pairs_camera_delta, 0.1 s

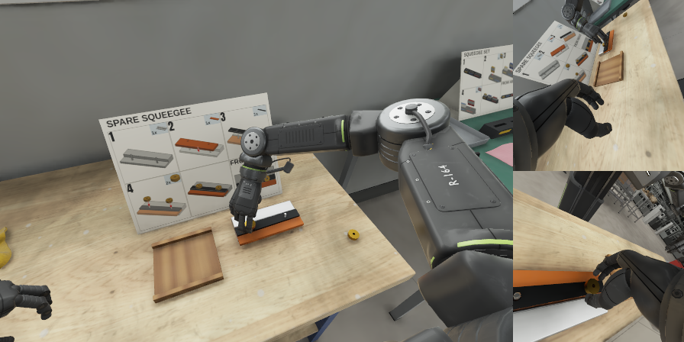R -15 128 587, -1 73 68, -34 64 -69, 34, tips 13 16 104, 20 63 105, 5 62 106, -8 33 56, -18 33 50. L -353 235 351, 0 73 68, -57 56 -60, 34, tips 12 -16 104, 20 -62 105, 5 -62 105, -8 -34 56, -18 -33 50. Base. Head -20 43. Camera 1423, 0 -73 -68

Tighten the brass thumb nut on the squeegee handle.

R: position x=-1 y=+7 z=+6 rotation rx=+0.2 ry=-22.3 rz=-21.2 grip=+1 index index_x=+0 index_y=-1 index_z=+0 middle middle_x=+0 middle_y=+0 middle_z=+0 ring ring_x=+0 ring_y=+0 ring_z=+0 little little_x=+1 little_y=+0 little_z=+0 | L: rotation rx=+0.0 ry=+0.0 rz=+0.0 grip=+1 thumb thumb_x=+0 thumb_y=+0 thumb_z=+0 index index_x=+0 index_y=+1 index_z=+0 middle middle_x=+0 middle_y=+0 middle_z=+0 ring ring_x=+0 ring_y=+0 ring_z=+0 little little_x=-1 little_y=+0 little_z=-1 | base forward=+0 left=+0 turn_left=+0.0
